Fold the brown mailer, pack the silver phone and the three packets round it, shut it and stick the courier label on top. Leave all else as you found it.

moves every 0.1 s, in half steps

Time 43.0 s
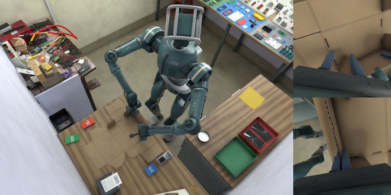C558 R485863439508599488420499439002e446768498 L492861396481595524490473596043e567771374

L476488436518470508500
L484488434518470508505e518514498
L483488432518470508500e512512499
L483488432518470508506
L486486433520470508500
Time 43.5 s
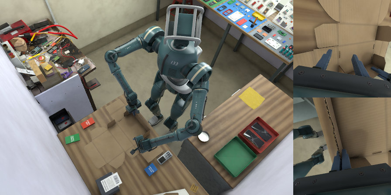C558 R485863439508599488420499439002e446768498 L486857377464587534465454581060e571776374

L486488433520470508505
L484488434518470508500
R498496500498502498500 L486498452516478507500
R497490503493502495500 L492516479511490506500
R497484505490500490500 L494530501508496507500
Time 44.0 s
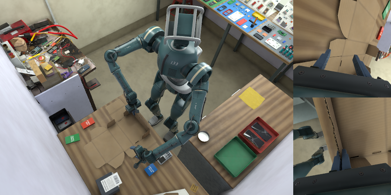C558 R484863439509599487420499440002e445768500 L483855363451579538452440564065e569783376

R497482505487500488500 L493534508505498505500
R498484502490500492500 L484526522505500503500
L467510546
R502502500502500500500 L467498546498500500493e490494500
R503512497507500505500 L483496524495500497500e491482496
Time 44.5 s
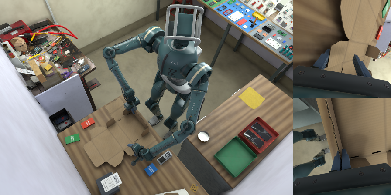C558 R484860440514597482420500441002e442767505 L477861370449576540454436562062e566787378

R505516493508498507500 L496498509495500495488e495484495
R505518493510498508500 L498498502493500495500
R503514495509498506500 L493494508490500492500
R502508500 L484482520485502487500
L476478534480504482500
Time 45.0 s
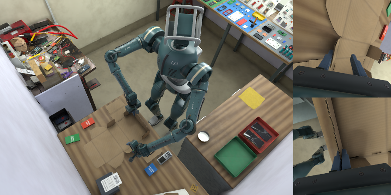C558 R484863439508599488420500440002e445769499 L475859373455583533450445567050e564781377

L473482538477502478500
L471492539479502478500
L471502539481502479500
L471512539482502481500
L473522536484502483500
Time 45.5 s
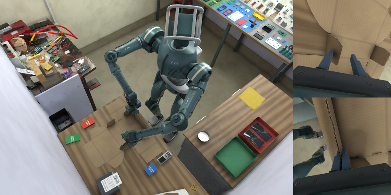C558 R484863439508599488420500441002e445769499 L467858384473595517443470577050e549772382

L476532532487500486500e441504541
L482542528487500488500
L486540521490500492500
L492534512495500495500
L497522503498500498500
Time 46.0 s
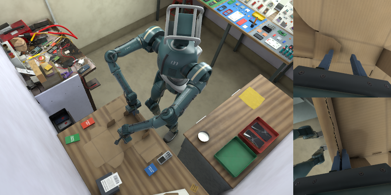C558 R484863439508599488420500440002e445769499 L463867390482598507441484579050e537775391

hold
L505502493498500500490
L516478478493500497500
L524464460489500496484
L523472446488500492500
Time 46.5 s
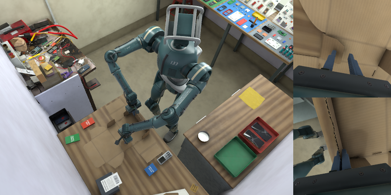C558 R484863439508599488420500440002e445769499 L465864387484599503440488579035e538771389

L519494437492500490485
L514508434494502489500e490516510
L514514442494500489500e489516515
L510520461
L499506494498500500484
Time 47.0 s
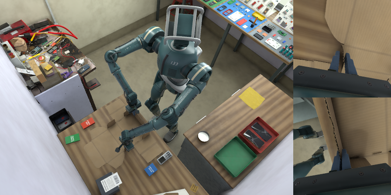C558 R485863439508599488420500440002e445769499 L470864372494600496440499580016e537773390

hold
L500498502
hold
L499500504502500500500
R499500496500498502500
hold
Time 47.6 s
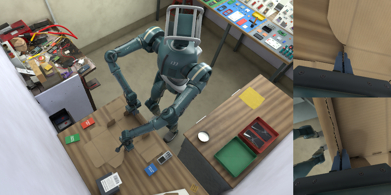C558 R484863439509599489420500440002e445769499 L470864371493600494440501580002e537773390

hold
L512484516502500500505
L528468527
R499500496 L541466538504500501500e548460457
L542472544504502501500
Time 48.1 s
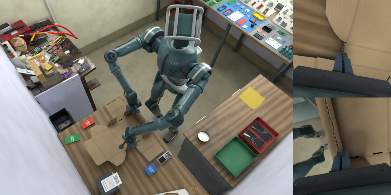C558 R485863440509599488421500439002e445769499 L476858374491599491439501579003e543766384

R494502491 L543482546501502504500e544476468
L543494546498504509500e551486469
L538500543492504518500e555498470
L531504538485504524500e552504475
Re503494493 L524508534485504528505e539508483
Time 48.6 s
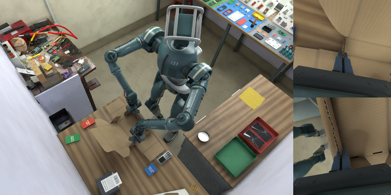C558 R485863440510599490422502438002e445769499 L484857381474594477438502579003e557762376

L523512532485506528500e536514486
L523516530483506528500
L523520532483504528500
L523526530483504526500
L520530528485506526500
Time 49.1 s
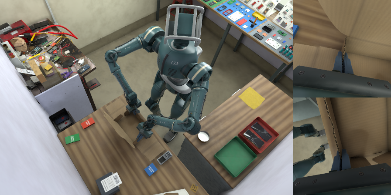C558 R485863440510599490421502438002e445768499 L489859385450576459438501579003e566771374

L513526522493506516500
hold
L499512513503504497505
hold
hold
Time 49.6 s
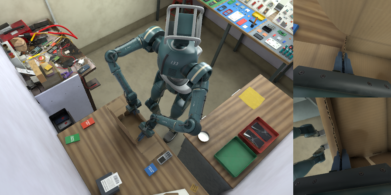C558 R485863440510599490421502439002e445768499 L490860386445572457438501579003e569777374

L500510510505506497500
hold
hold
L501512512502504500500
L503514514500504502500
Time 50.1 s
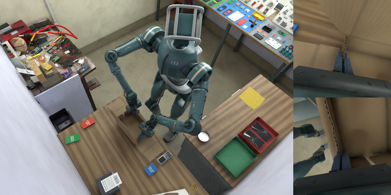C558 R485863440510599490421502439002e446768498 L490861386444570456439501579003e569777374

L503514514500504502500
R494500491497504503510 L502512512502504502500
R497500495498502502500 L502512512
R500498500500500502517 L502512510503504497500
R506498507
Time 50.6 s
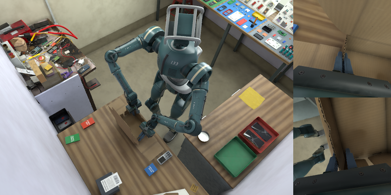C558 R486863440509599490421501439022e446768498 L491861387442568455439500579003e570779375

R506492509500502500514 L502510508
R502458510496514499500
R498424511490528500515
R496420509488536502500
R495436507488536502505e486462530
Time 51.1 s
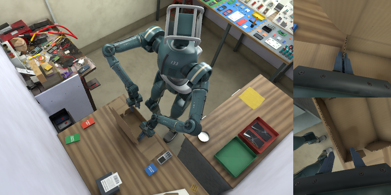C558 R486848443505598481410496457049e442761505 L491861387442569456439500580002e570779375

R491464506490536500500e490480522
R489490504490538500503
R489504504488538502500
R490504502488536502503
R490502502488536501500
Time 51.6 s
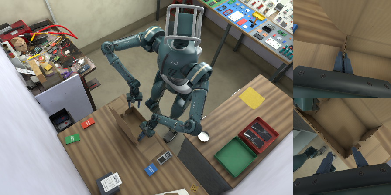C558 R483846444495595470401492491055e440761510 L491861387442569456439500580002e570779375

R489504504488536501504
R489504504488536502500
R490502502488536502503
R490502502488536502500
R489504504490536500503e502520502
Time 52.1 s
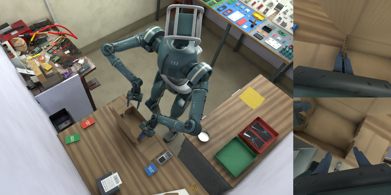C558 R480846445482592464404492526065e440768513 L491861387442569456439500580002e570779375

R489504504488536501500
R488502502488536502503
R490502502488538502500
R491504504488538502503
R491504504488536502500
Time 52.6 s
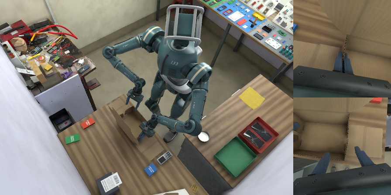C558 R477847446468587463419495558071e441775513 L491861387442569456439500580002e570779375

R490502502488536501504
R488502502488536501500e509520492
R488502502490534502500
R495502503494520501500
hold
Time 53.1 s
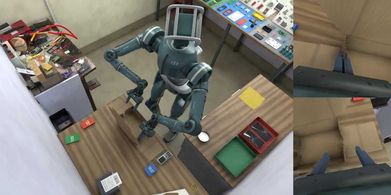C558 R475847447458584465437500578075e443780511 L491861387442569456439500580002e570779375

hold
hold
R483532489500500500497 L501510506502502498490
R469562480500502500487
R464570475e509524496
R466564475500500500489e509518492
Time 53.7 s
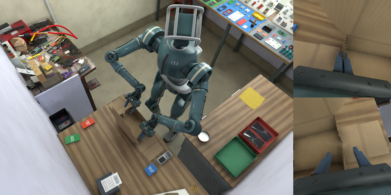C558 R470858443457584466438500578062e444784511 L491861387442569456439500580002e570779375

R473550479
R483534485500498500492
R485528489
R485526489500500500491
R485518489
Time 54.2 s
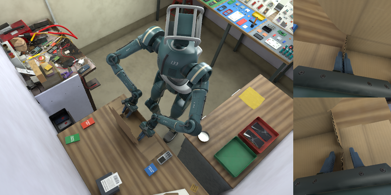C558 R465867439457584466437500578042e446788510 L491861387442569456439500580002e570779375

R485512487500500498490
R485512487 L501510506503502497500
R483512487498502502489
R485510489
R483510487498500502481e502498491
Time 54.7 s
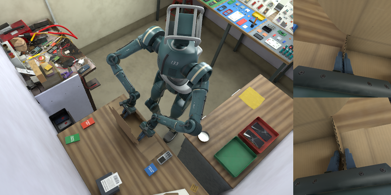C558 R462868436458584466437501578018e446788510 L491861387442568456439500580002e570779375

R484512491
R489512496500502502500
hold
hold
hold
R498512498 L501508504503502497511
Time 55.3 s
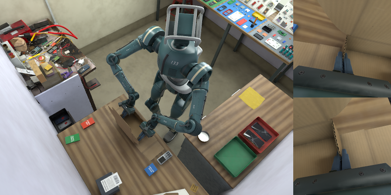C558 R460868435458584466437500578002e446787509 L491861387442568455439500579002e570779375

R498512498500498500500 L501506504502500498516
L500498498500500500500
R498512500 L499492496500500502503e500490498
L499472496
L498454498
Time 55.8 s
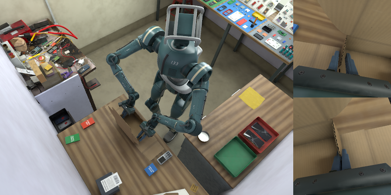C558 R460868435458584466437500578002e446787509 L491859387441568456439499579019e570777374

L500444498
L501448496502500500500e514462489
L518466478516502499500
L536484460530506498497
L547492451536508498500
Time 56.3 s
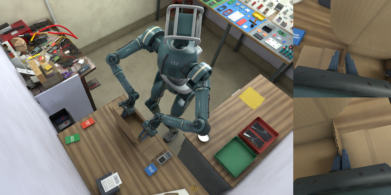C558 R460868435458584466437500578002e446787509 L494848384442572462440494580019e582767370

L547494453538510498500e593466497
L544494456536508498500e578470502
L540494459535508499497e554464503
L530498467528508498500
L519500475518504500500
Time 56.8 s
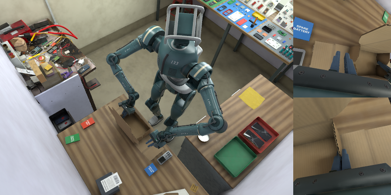C558 R460868435458584466437500578002e446786509 L507846372441580495447466578013e599757371

L515506485514504499500e488472501
L516508486512504498500e488474501
L514506481510500498500e496488501
L514506481512500499500e515510501
L517510482516504499500e537544502
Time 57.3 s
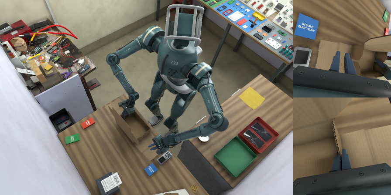C558 R460868435458584466437500578002e446787509 L511847367441581504448458574013e599753371

Re500504502 L524512477520506500500e548558506
L531512471524506499500
L534512466529508500487
L538516459533508499500
R498512500496500499500 L543518454536508498500
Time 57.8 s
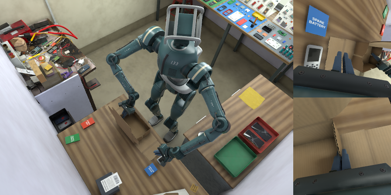C558 R460868435458584466437500577002e446787509 L521851359443577527452441565002e607766372

R498512500491500494500 L543518454537510500500e469554500
R496512501485500489500 L527526472529508500500e468560505
R496512501485500487500 L501540504514504499500e477552507
R498512500488500490500 L481550525e486544509
L476552530e488542509
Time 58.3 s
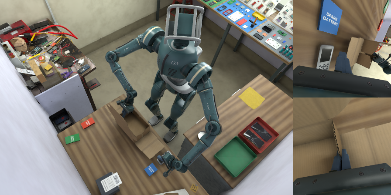C558 R460868435465583457437513577002e444787515 L525859355445570546455429554000e600780374

L469544537e490534510
L459526548e493518506
R500512498502500502500 L459498548498498500500e504496499
R500512498508500507500 L474466530498496502500e522478495
R500514498512500510500 L482442520497492505500e536464494
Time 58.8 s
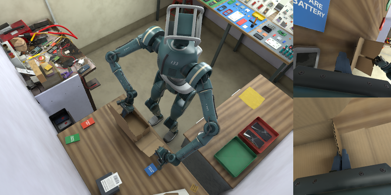C558 R460868435464584459437510577002e444787514 L516862366444570544455429554000e600782374

R500514498515500511500 L479428525495492505500e536458494
R500514500512500510500 L470424533493492504500
L463430538490492502500
R498514500 L464442540486492501513
L467460538483492497500
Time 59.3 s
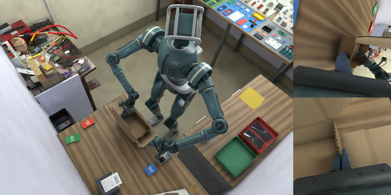C558 R460868435459584465437501577002e446787509 L508843375438572533453433557001e608771373

L471476535481492496522
L470484533478492494500
L472492533478494494517
L475498528480494494500e465478491
L479506525482494494517
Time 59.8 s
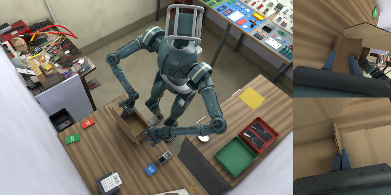C558 R461868435458584465437501577002e446787509 L501839384440579514446448566036e602765371

L480510523483496496500
L480512523483496496517
L480514521483496496500
L480522521481496496516
L484538520479496496500
